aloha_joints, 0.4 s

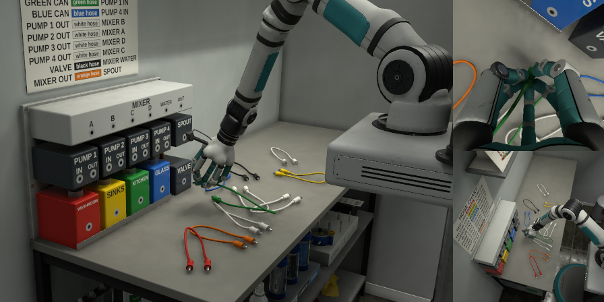R joints 23 54 100 76 15 16, 649 -182 97, 43 9 -90, -31 -92 -24, 12, tips 0 -14 144, 21 -7 146, 7 11 142, -8 13 144, -14 -6 143. Torso joints 878. Base. Camera -95 1097 641, 44 -85 -29, -88 -47 3
[0.403, 0.945, 1.745, 1.330, 0.263, 0.273, 0.07, 0.000, -0.014, 0.144, 0.021, -0.007, 0.146, 0.007, 0.011, 0.142, -0.008, 0.013, 0.144, -0.014, -0.006, 0.143, 0.878, 0.000, 0.000, 0.000]

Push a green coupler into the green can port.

[0.161, 0.987, 1.740, 0.987, -0.102, 0.646, 0.00, 0.000, -0.004, 0.138, 0.000, 0.001, 0.133, -0.002, -0.002, 0.133, 0.002, -0.002, 0.133, 0.001, 0.000, 0.133, 0.878, 0.000, 0.000, 0.000]
